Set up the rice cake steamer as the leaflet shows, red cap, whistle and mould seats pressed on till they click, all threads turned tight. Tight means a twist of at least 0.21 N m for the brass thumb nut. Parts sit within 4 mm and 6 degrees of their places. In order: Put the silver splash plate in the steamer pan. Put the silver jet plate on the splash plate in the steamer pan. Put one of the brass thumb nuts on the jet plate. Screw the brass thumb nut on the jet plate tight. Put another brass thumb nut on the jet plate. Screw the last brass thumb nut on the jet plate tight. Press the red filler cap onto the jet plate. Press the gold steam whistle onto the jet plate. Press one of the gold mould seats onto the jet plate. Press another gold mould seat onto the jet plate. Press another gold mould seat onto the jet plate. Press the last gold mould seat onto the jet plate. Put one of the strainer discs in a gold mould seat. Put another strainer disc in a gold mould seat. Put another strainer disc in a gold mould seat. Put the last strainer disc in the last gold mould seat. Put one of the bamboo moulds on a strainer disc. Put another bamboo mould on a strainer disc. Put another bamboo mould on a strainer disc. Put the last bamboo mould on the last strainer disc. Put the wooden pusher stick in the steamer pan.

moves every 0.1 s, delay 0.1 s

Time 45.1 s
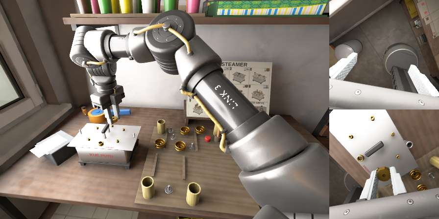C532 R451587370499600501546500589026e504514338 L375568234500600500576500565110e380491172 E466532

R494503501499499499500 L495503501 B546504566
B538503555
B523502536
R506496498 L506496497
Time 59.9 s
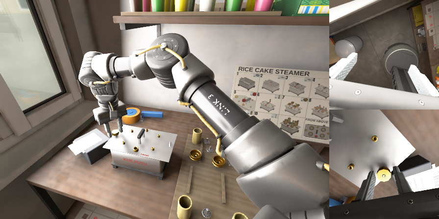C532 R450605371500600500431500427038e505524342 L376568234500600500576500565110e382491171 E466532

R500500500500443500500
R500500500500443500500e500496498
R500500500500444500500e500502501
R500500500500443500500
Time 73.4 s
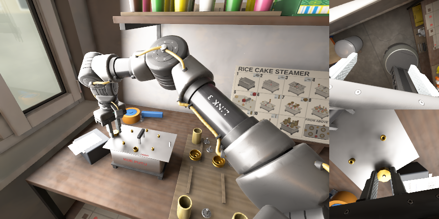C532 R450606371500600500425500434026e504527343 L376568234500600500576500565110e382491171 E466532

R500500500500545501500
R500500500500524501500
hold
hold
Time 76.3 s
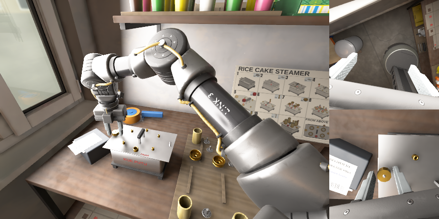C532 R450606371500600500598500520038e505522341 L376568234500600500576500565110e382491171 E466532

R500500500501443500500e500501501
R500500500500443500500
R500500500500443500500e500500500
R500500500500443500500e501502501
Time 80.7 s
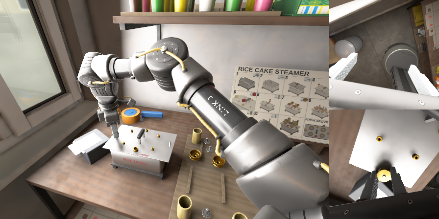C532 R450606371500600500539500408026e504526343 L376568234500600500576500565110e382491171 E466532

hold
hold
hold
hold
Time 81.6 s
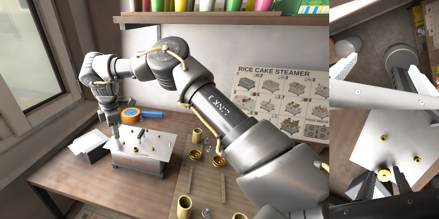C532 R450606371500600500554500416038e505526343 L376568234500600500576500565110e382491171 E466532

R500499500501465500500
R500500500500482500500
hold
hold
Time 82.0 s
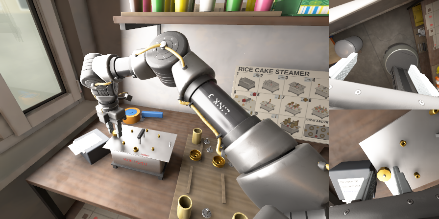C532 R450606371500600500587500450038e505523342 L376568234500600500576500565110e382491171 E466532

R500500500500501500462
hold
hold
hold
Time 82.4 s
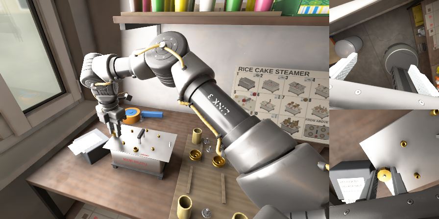C532 R450606371500600499586500449026e505523342 L376568234500600500576500565110e382491171 E466532

R500500500501510500500e501498500
R500500500501529500500
R500500500500543500500
R500500500500548500500
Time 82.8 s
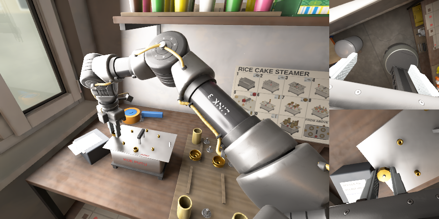C532 R450606371500600500576500435026e505524342 L376568234500600500576500565110e382491171 E466532

R500500500500550501500e499503502
R500500500500550501500
R500500500500539500500e500499499
R500500500500521500500
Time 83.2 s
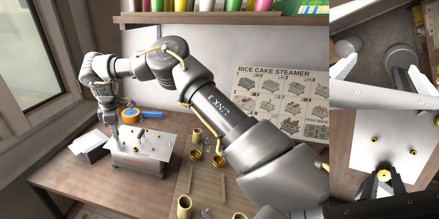C532 R450606371500600500511500401026e505526343 L376568234500600500576500565110e382491171 E466532

hold
hold
R500500500
hold
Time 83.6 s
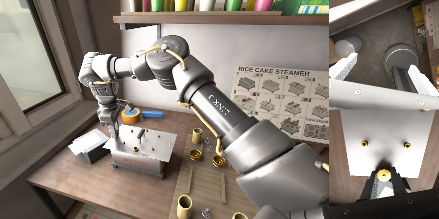C532 R450606371500600500500500400026e505525343 L376568234500600500576500565110e382491171 E466532

hold
hold
R500500500500517500500e500500500
R500500500500533500500e500500500
R500500500500542500500e500501500
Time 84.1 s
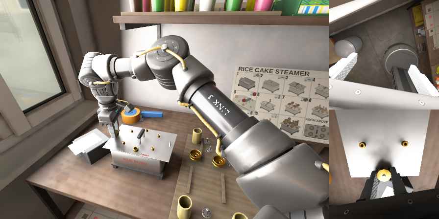C532 R450606371500600500486500401027e505525343 L376568234500600500576500565110e382491171 E466532

R500500500499542500500e500501500
R500500500499541500500e500499499
R500500500500539500500
R500500500500526500500
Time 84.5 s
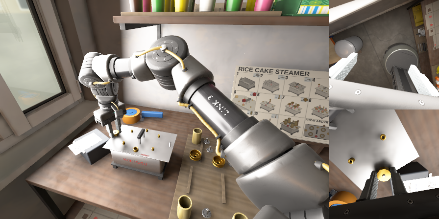C532 R450606371500600500430500429027e504526343 L376568234500600500576500565110e382491171 E466532

hold
hold
hold
hold
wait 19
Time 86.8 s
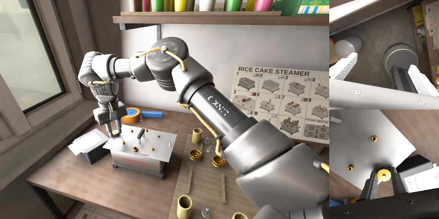C532 R450606371500600500424500436027e504526343 L376568234500600500576500565110e382491171 E466532

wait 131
R500500500500501500511
hold
hold
hold
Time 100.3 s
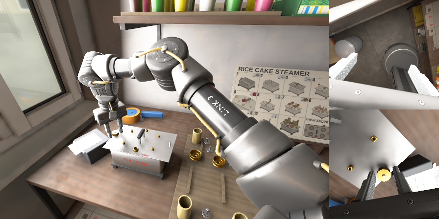C532 R450606371500600500423500436038e505526343 L376568234500600500576500565110e382491171 E466532

R501497500
R500491500
R498486502500499500500
R493484507500497500500
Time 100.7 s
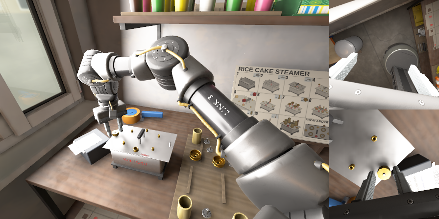C532 R449603371500600500423500436038e504525342 L376568234500600500576500565110e382491171 E466532

R489486514501496501506
R484489522501494501500e469506479
R485493529503493503500
R490496534507493506500
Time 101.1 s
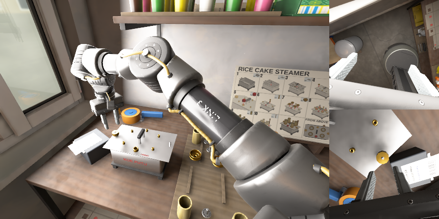C532 R444598379498600501429499430044e494526335 L376568234500600500576500565110e382491171 E466532

R504502535509494509500
R521506531510494511500
R533507524511494512500e584496546
R542504516511493513500e596499541
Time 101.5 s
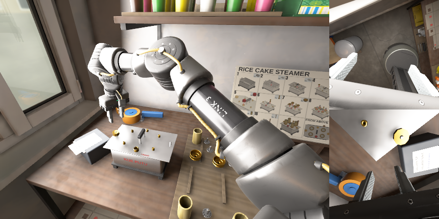C532 R450601391484598514435500424044e513526347 L376568234500600500576500565110e382491171 E466532

R548502508511492514500
R550500501509492513500
R551500496507491511500
R551500494505491509500
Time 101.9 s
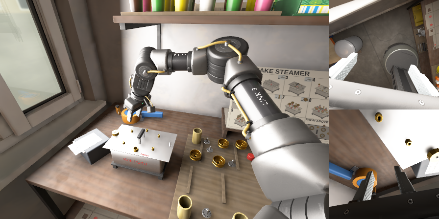C532 R470601393465591524444500417044e551528357 L376568234500600500576500565110e382491171 E466532

R551500491504490508500e575511496
R551499488503490506500e570510490
R551499485502489504500e565512486
R552499481500489501500e558511483
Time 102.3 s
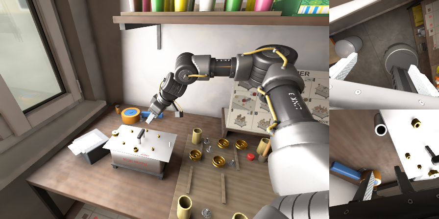C532 R491601389454586523456500410044e581533354 L376568234500600500576500565110e382491171 E466532

R551499477498488497500
R548500471497487492500
R544501467496487488500
R537504466496486486500
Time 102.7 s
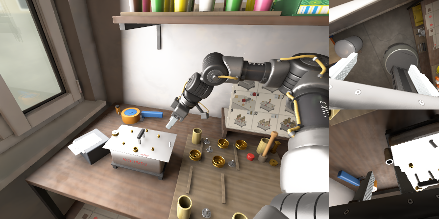C532 R510601377458590513473501404044e597535347 L376568234500600500576500565110e381491171 E466532

R531507466496486485500
R525512466497484487500e501493497
R522516467498483490500
R521521465499481493500
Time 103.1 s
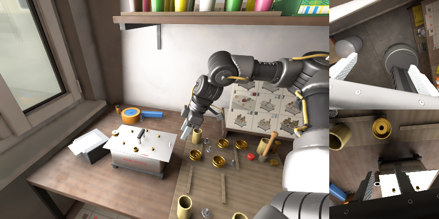C532 R522605364472596502495501400044e600534345 L376568234500600500576500565110e382491171 E466532

R520525464500481497500
R519526461499484501500
R518524460499488504500
R514517466499494504500
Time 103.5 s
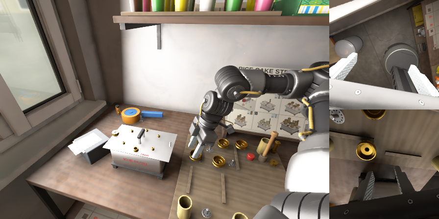C532 R530615348472596496517501402044e609542341 L376568234500600500576500565110e382491171 E466532

R508509476499499503500
R503502488
hold
R500500500
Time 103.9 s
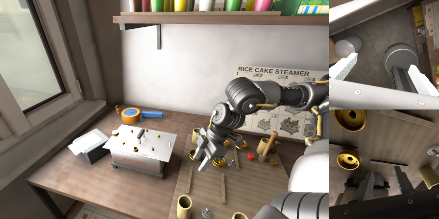C532 R532617342469595495518500402044e613546339 L376568234500600500576500565110e382491171 E466532

hold
hold
R500500500500501500500
hold
hold
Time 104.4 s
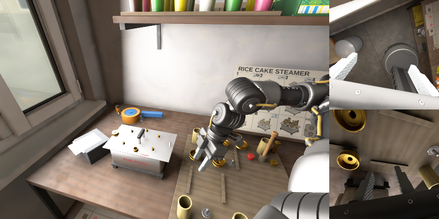C532 R532617342469595495517500402044e613546339 L376568234500600500576500565110e382491171 E466532

B500500499
B500500491
B500500478
R501500500 B500500462
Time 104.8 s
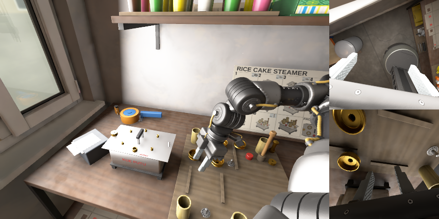C532 R532617342470595495517500402044e613546339 L376568234500600500576500565110e382491171 E466532

L501499502 B500500449
R502500500 B500500438
B500500430
B500500427
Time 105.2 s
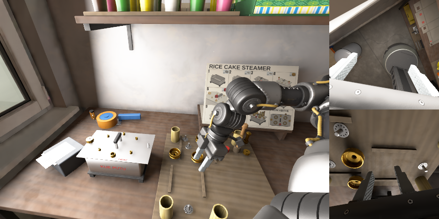C532 R532617342469595495517500402044e614546338 L376568234500600500576500565110e382491171 E466532

L500500500 B500500427
B500500428
B500500435
B500500443
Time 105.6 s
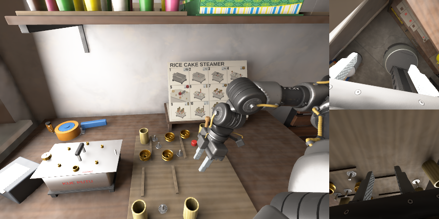C532 R532617342469595495517500402044e614546338 L376568234500600500576500565110e382491171 E466532

L500500499 B500500455
B500500470
B500500485
R498500500 L499500498
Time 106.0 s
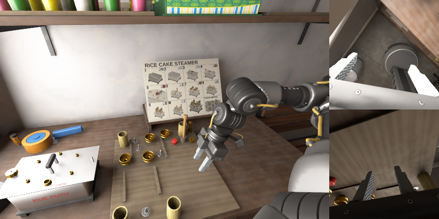C532 R532617342469595495517500402044e613546339 L376568234500600499576500565110e382491171 E466532

hold
hold
hold
hold
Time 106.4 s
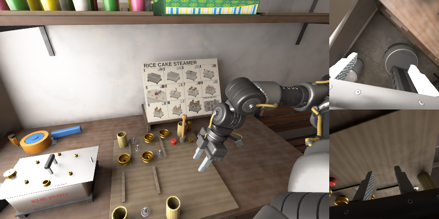C532 R532617342469595495517500402044e613546339 L376568234500600500576500565110e382491171 E466532

hold
hold
hold
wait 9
R509499503
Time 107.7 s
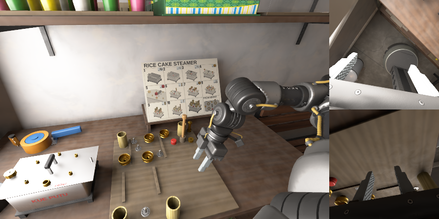C532 R532617342469595495517500402044e613546339 L376568234500600500576500565110e382491171 E466532

R519498508500501500500
R528497519
R531496531
R523495541
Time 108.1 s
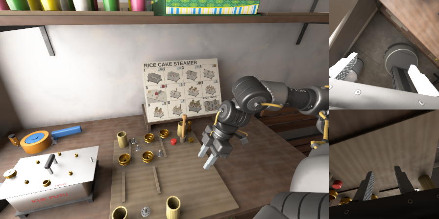C532 R538617346469595495517500401044e619550334 L376568234500600500576500565110e382491171 E466532

R511494548
R495494551
R483494550e468476525
R476494549e462473527
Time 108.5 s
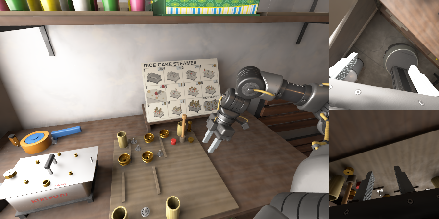C532 R544614364469595494517500401044e617549336 L376568234500600500576500565110e382491171 E466532

R475494547
R479498542
R485503535
R492516523
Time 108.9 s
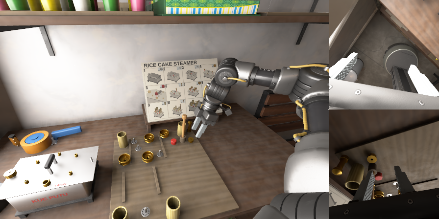C532 R535612382469595494517499401044e602540346 L376568234500600500576500565110e382491171 E466532

R496526513
R499528505
R499521502
R500511500
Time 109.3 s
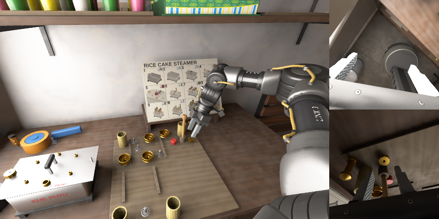C532 R532622389469595495517500401044e596543350 L376568234500600500576500565110e382491171 E466532

hold
hold
hold
hold
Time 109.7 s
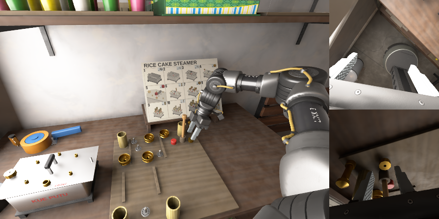C532 R532624389469595495516500401044e597544350 L376568234500600500576500565110e382491171 E466532

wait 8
R500507498
R500514497
R500518497
R500517498
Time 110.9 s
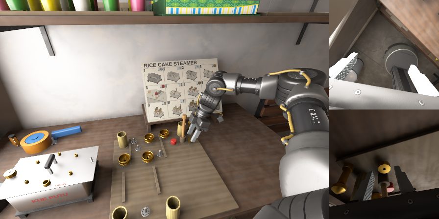C532 R532628388469595495516500401044e597546350 L376568234500600500576500565110e382491171 E466532

R500511499
hold
hold
R500500500500500500460
R500500500500500500460
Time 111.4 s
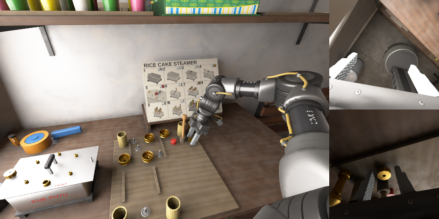C532 R532631388469595495516500401044e597547350 L376568234500600500576500565110e382491171 E466532

R500500500500500499460
R500500500500500500460
R500500500500500500473
hold
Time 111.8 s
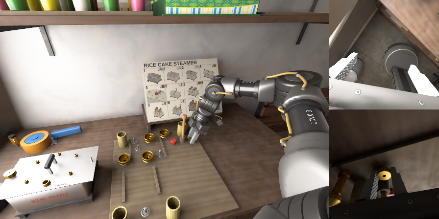C532 R532631388470595495517500401027e596547350 L376568234500600500576500565110e382491171 E466532

hold
hold
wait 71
R500491500
R500481500e500488498
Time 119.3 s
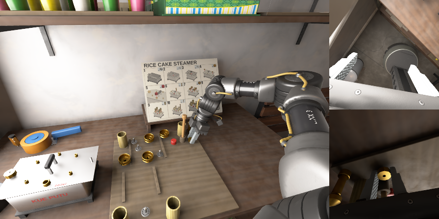C532 R533631388470595495516500401026e596547350 L376568234500600500576500565110e382491171 E466532

R500466499
R500457496
R501462487500498500500
R502474476499497500500
